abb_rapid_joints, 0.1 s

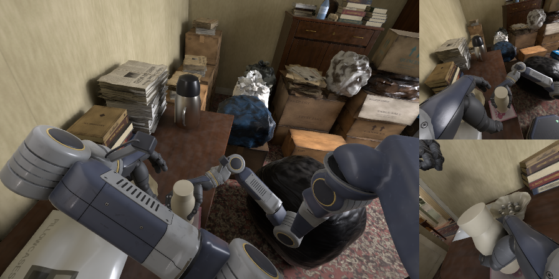R joints 65 14 -36 108 71 -79 20, 471 -201 104, 16 90 -40, 99 -17 0, 50, tips 15 15 123, 21 78 124, 4 81 124, -12 85 121, -28 87 109. L joints -33 98 43 27 -1 -113 -36, 509 -138 304, -43 -9 -90, -20 98 0, 80, tips 15 1 124, 24 -94 125, 6 -94 125, -10 -40 66, -21 -39 60. Torso joints 439. Camera 394 149 676, 4 -79 -62, -99 -12 10
T_ROB_R: MoveAbsJ [65.5,13.6,-36.1,107.5,71.4,-79.3,19.8], vmax, fine, tool0;
T_ROB_R: g_MoveTo 49.5;
T_ROB_R: Set_thumb [14.8,15.0,123.4];
T_ROB_R: Set_index [20.8,77.9,124.5];
T_ROB_R: Set_middle [4.1,81.1,124.4];
T_ROB_R: Set_ring [-12.4,85.3,121.3];
T_ROB_R: Set_little [-27.6,86.7,108.5];
T_ROB_L: MoveAbsJ [-32.6,98.4,43.5,26.5,-0.9,-112.7,-35.7], vmax, fine, tool0;
T_ROB_L: g_MoveTo 80.1;
T_ROB_L: Set_thumb [15.3,0.6,124.3];
T_ROB_L: Set_index [24.0,-94.5,125.5];
T_ROB_L: Set_middle [6.5,-94.4,125.1];
T_ROB_L: Set_ring [-9.8,-39.8,66.0];
T_ROB_L: Set_little [-21.1,-38.7,59.9];
Set_torso [438.6];

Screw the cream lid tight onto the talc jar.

T_ROB_R: MoveAbsJ [65.5,12.4,-36.0,106.2,71.2,-78.9,17.5], vmax, fine, tool0;
T_ROB_R: g_MoveTo 34.6;
T_ROB_R: Set_thumb [16.8,56.0,111.4];
T_ROB_R: Set_index [20.7,61.5,122.5];
T_ROB_R: Set_middle [4.2,71.3,122.9];
T_ROB_R: Set_ring [-12.1,79.3,120.8];
T_ROB_R: Set_little [-27.3,81.6,109.5];
T_ROB_L: MoveAbsJ [-30.0,97.8,45.7,29.4,-0.3,-114.4,-29.7], vmax, fine, tool0;
T_ROB_L: g_MoveTo 79.9;
T_ROB_L: Set_thumb [15.2,0.5,124.3];
T_ROB_L: Set_index [23.2,-94.9,125.4];
T_ROB_L: Set_middle [6.6,-94.3,125.1];
T_ROB_L: Set_ring [-9.8,-39.8,65.8];
T_ROB_L: Set_little [-21.3,-39.1,59.6];
